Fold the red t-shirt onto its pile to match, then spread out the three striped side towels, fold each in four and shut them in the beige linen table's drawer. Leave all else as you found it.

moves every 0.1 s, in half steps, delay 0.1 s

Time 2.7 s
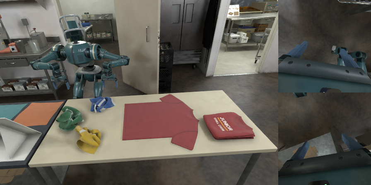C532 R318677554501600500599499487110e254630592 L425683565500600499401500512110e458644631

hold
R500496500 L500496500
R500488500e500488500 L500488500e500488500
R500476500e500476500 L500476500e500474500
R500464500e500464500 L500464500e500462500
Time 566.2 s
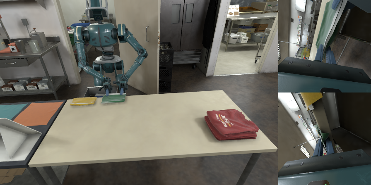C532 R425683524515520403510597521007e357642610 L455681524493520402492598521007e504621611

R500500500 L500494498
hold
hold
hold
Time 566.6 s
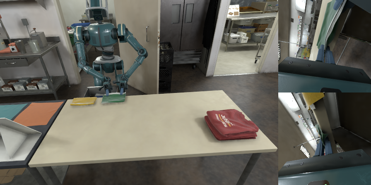C532 R425683524515519403509597521006e356642610 L455681524493520402492598521006e504621611

R499494512504502502490 L499492510504502500500
R499484524509504505500 L500484520510502501500
R498472534520502504500 L501472528518502502500
R498460538528500503500e459500491 L498462532528502501500e540444502
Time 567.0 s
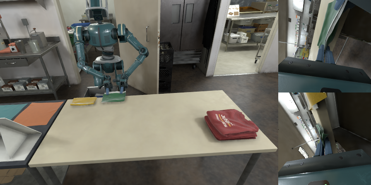C532 R425679529513530405507595531005e352643610 L455676529492530405492595531006e509617612

R498456536534498502500 L499456530534502500500e538430498
R497456528536498502500 L497458528536502500500
R497458524536498502500 L497462526536502500490
R496464522536498502500 L497464524536502498500
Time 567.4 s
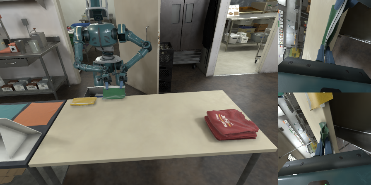C532 R424670536514554417505583555005e346641607 L454667535490553416492584554005e516603612

R496464522536498502500 L497466524536504498500
R495466524536498502500 L495466524538502500500
R493466525536498502500 L493466523538502500500
R489466525536498502500 L491466525538502500500
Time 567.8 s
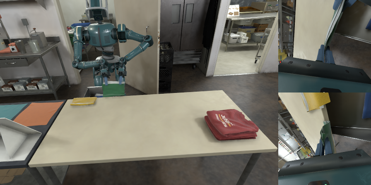C532 R423663540514572432503568573005e346637603 L452661540489572431494569573005e517589611

R487466525538498502500e503488490 L489468525538502500500e490438485
R483468524538498502500e508480483 L485468525538502498500e484442482
R479472524536498502500e504476480 L481470522536502498500e480452482
R476474519536498502500 L480474520536502500500e478462481
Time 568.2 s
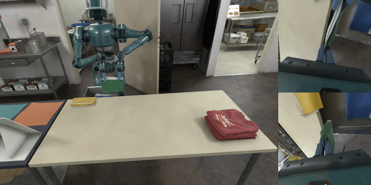C532 R419656546515589457501543590005e347633600 L448653546487589456496544590005e514578607

R470480515538498502500 L474480515538502500500e467472472
R465488510536498502500 L469488511538502500500e461482468
R451498503534498502500 L455498505534500500500
R440508499532498502500 L442508500532500500500
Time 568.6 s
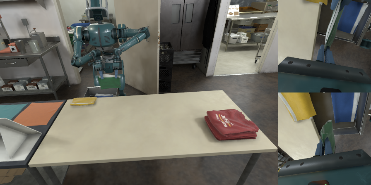C532 R413653548515597479499521598005e346630597 L441651548486597478497522598005e506574601

R434514497528500501500 L436514499528502499500
R434518497522500502500e460492496 L434518499524502501500
R436522499518500502500e452488495 L436524499518500500500
R440528499514498502500 L440530497514500500500
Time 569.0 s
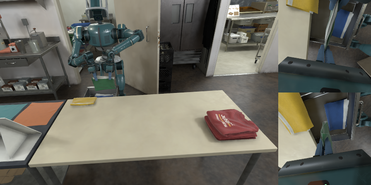C532 R397657548514599497498503600005e338628596 L426655547486599497498503600005e492577592

R452542497510498501500 L452542495508500501500
R465554492504500500500 L465554492
R477560489 L475562489e465532488
R481564486 L481564488
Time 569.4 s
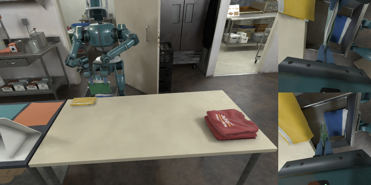C532 R390669546514599500498500600005e332631599 L419667545486599500498500600005e483584588

R488566485 L489566487
R494564485 L493564487
R497550490 L497552490
R499536494 L499536492
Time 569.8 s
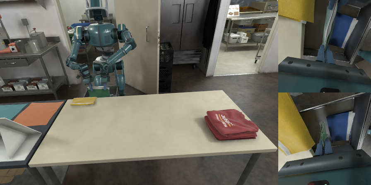C532 R389680544514599501498500600005e333633601 L417678543486599500498500600005e478593587

R498520496 L498518496
R500506498
L500500500
hold
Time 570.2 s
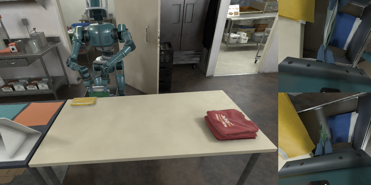C532 R389683543514599500498500600005e334634601 L417681542486599499498500600005e477595587

hold
hold
hold
L500498498
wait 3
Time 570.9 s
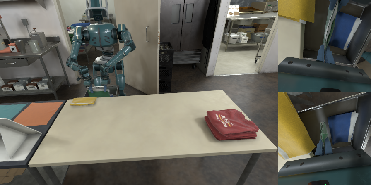C532 R389683543514599500498500600005e334634601 L417680542486599499498500600005e477595587

R500508502 L500508502
R500518502 L500518504
R499528506 L501528508
R499532512 L500534514502500498500e492512501
R500532520 L500534522e496508502
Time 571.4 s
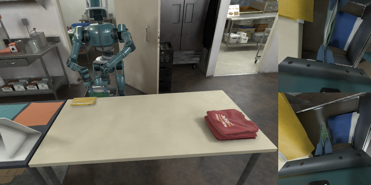C532 R389687544514599500498500600005e334635603 L417685543486599499498500600005e476597587

R499528528 L499528526500500500500
R500524532 L501524530
R500522532 L500522532
R498524532 L498524532
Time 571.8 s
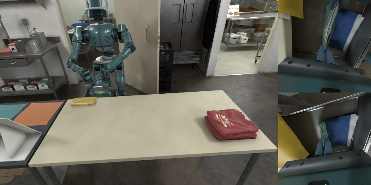C532 R389694551514599500498500600005e331640607 L417691550486599500498500600005e477599588

R499526530502500498500 L498524532
R501526530 L500526532
R501526530 L501526530
R498526532 L499524530
